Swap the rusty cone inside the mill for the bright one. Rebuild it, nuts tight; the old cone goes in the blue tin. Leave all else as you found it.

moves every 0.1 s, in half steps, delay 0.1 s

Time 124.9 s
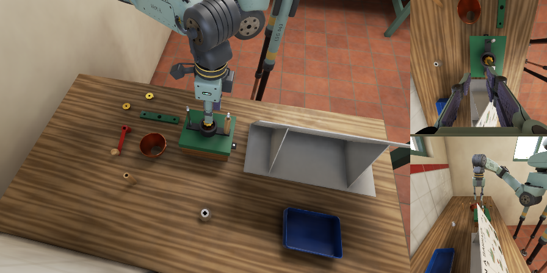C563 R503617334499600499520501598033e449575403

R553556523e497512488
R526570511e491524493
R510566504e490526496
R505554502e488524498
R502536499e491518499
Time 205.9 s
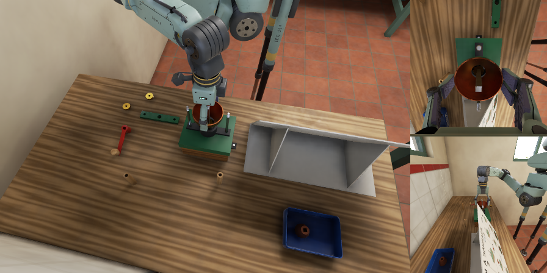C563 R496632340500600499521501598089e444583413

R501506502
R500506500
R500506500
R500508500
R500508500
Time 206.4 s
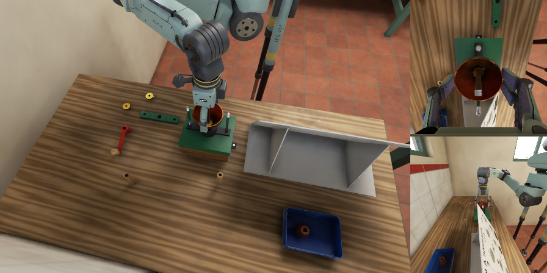C563 R496634340500600500521500598089e443584413

R500508500
R500508500
R500506500
R500506500
R500504500
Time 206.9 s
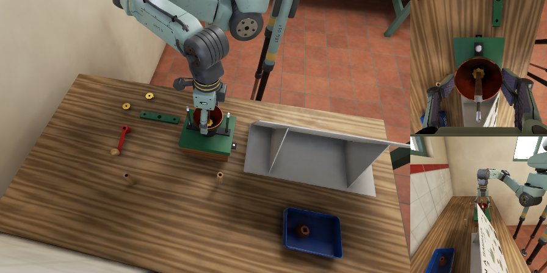C563 R496636340500600500521500598089e443586413

R500502500
hold
hold
R500500500
R500504500e501496502
Re501496502
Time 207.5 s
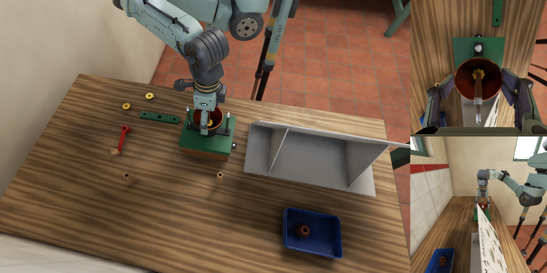C563 R496638340500600500521500598089e443586413

R500502500500500500519
hold
hold
hold
hold
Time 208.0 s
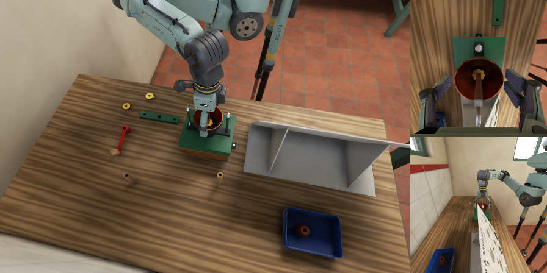C563 R496638340500600500521500598108e443586413

hold
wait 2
R500486500
R500470500
R500450500e510476502
R500436500e512468504
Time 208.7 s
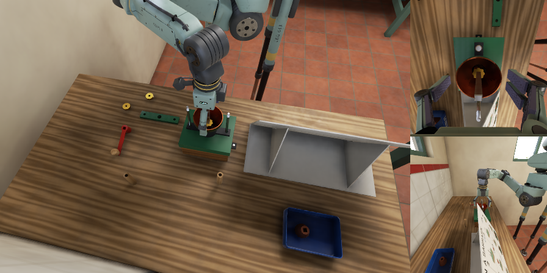C563 R496633340500600500521500598108e444583413

R500428500e513468501
R500436500e512472497
R503448492
R506464478500500500460
R512480450500500500460
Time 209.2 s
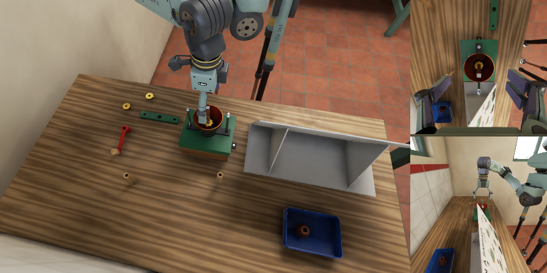C563 R496616339500600499521501598108e447576411

R518498423500500500460e525486429
R521516411500500500460e528492421
R522532408500500500460e526506418
R520548412498500501460e522518424
R517562421498500501460e518526434
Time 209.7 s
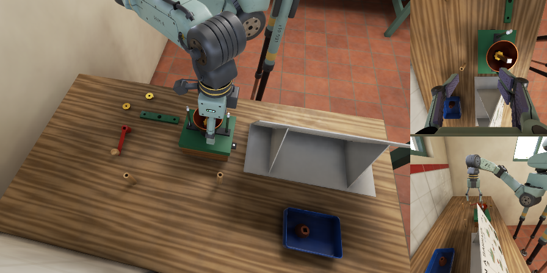C563 R501619317500600501521499598071e454576390

R516578435498500501466e511534443
R513586449e506538456
R508586466e499538472
R505582481e495538483
R502566490e492530492
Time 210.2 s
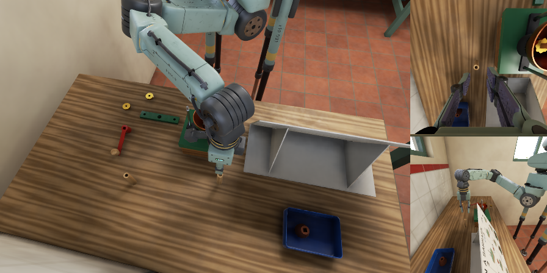C563 R505641303500600501521499598033e456586378

R501548497
R500530500
R498518501
R500508500
hold
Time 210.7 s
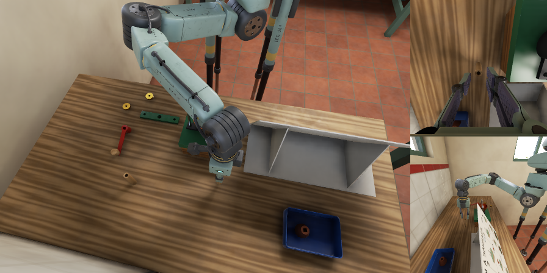C563 R505651302500600500521500598033e455590377

R500500500
hold
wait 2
R500512500
R500524500
R500526500
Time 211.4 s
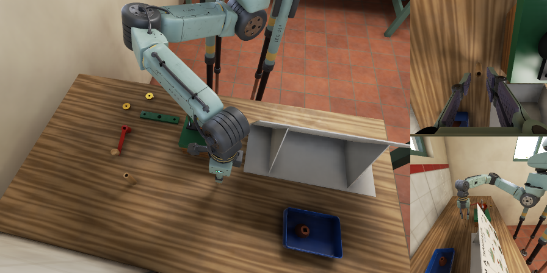C563 R505652302500600500521500598033e454591377

R500520500
hold
R500502500
R500500500500500500478
hold
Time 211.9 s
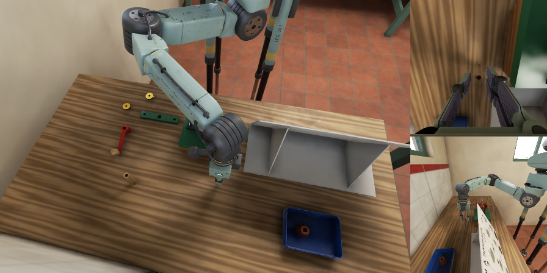C563 R505656302500600500521500598033e454593377

hold
hold
hold
hold
hold
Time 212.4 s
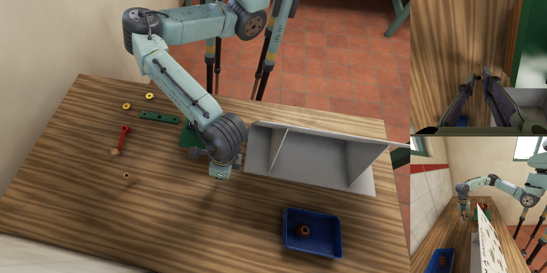C563 R505656302500600500521500598016e454593377

R500494500500500500495
R500490500e502488504
R498488501
R498490501
R500494500
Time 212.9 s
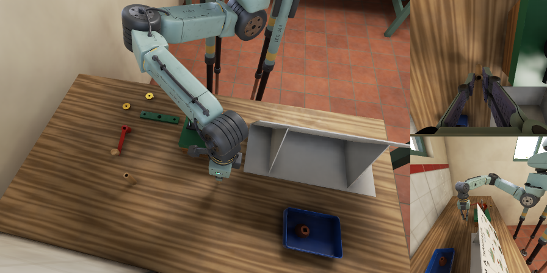C563 R505654302500600500521500598015e454591377

hold
hold
R502486504
R502468510
R504444524
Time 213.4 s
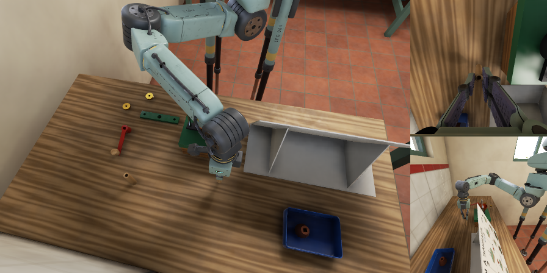C563 R505650303500600500521500598015e454589378

R506424536e498458531
R507410547e498456536
R511408552e494480526
R509410553e493486525
R507410553e499472529
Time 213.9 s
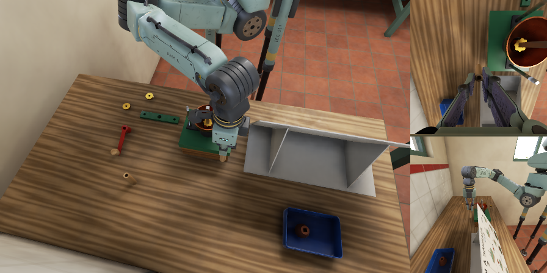C563 R507627316500600499521501598015e453581387

R510410556e504462531
R511412558e507460532
R510420556e507462532
R509432553e508468529
R508448544503500501500
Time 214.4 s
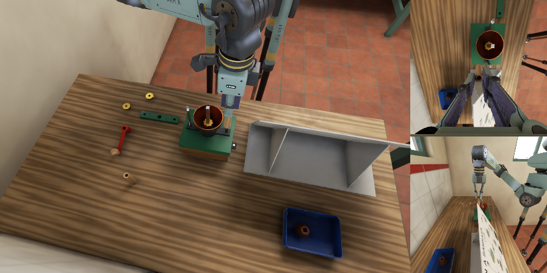C563 R510604331500600499521501598015e454571396

R506468536
R503496523
R502516510
R502520504
R500516500
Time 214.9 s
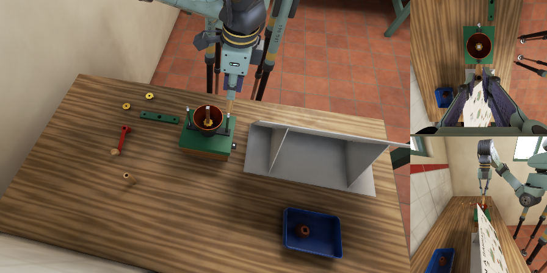C563 R511603337499600500521500598015e453571399

hold
R500504500
hold
R500500500
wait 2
R500502500500498500500
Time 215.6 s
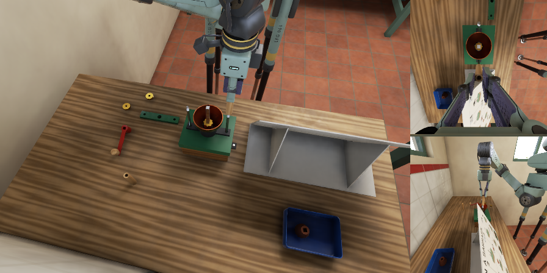C563 R511604337499600500521500598015e453572399

R500504500
R500506500
R500506500
R498506501e500496504
R498506501
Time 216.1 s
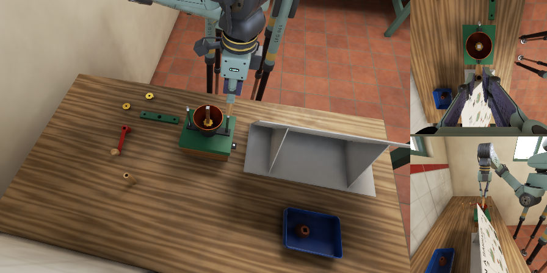C563 R511606337499600500520500598015e452572399

R500506500
hold
hold
hold
R500512500
R500526500
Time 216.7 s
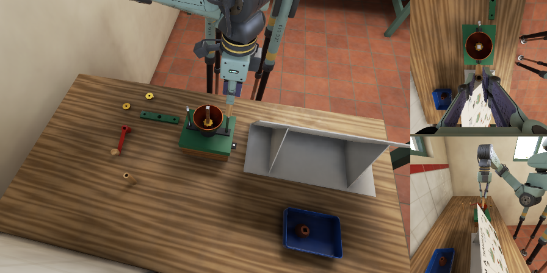C563 R511607337499600500520500598015e452573399

R500540500
R500550500e490518502
R500554500e491518504
R500552500
R500552500
